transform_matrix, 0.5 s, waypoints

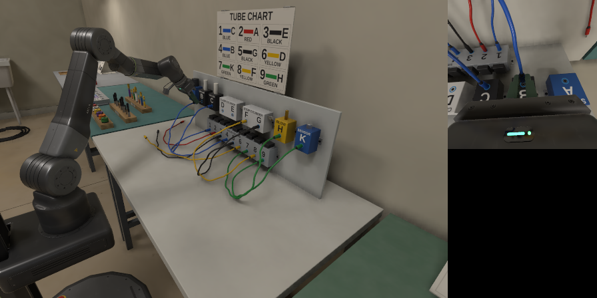R 725 276 1069, 58 0 -81, 0 100 0, 11. Base. Camera 106 -821 1422, 53 72 -45, 81 -59 1
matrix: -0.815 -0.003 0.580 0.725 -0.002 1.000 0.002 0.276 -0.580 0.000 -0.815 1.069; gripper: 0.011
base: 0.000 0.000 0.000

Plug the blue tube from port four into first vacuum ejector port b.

matrix: -0.815 -0.003 0.579 0.747 -0.002 1.000 0.002 0.275 -0.579 0.000 -0.815 1.069; gripper: 0.000
